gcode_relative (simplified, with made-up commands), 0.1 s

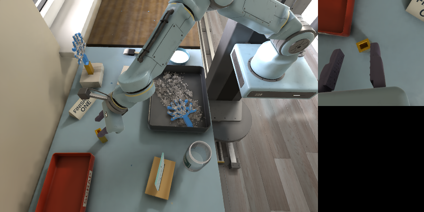R 394 -686 116, 23 -68 -70, -95 -33 1, 44. Base. Camera 633 -496 614, -51 0 -86, -2 100 1

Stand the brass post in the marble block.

G91 G1 X-0.4 Y-0.8 Z0.4 A-0.1 B0.0 C3.2 S44.4
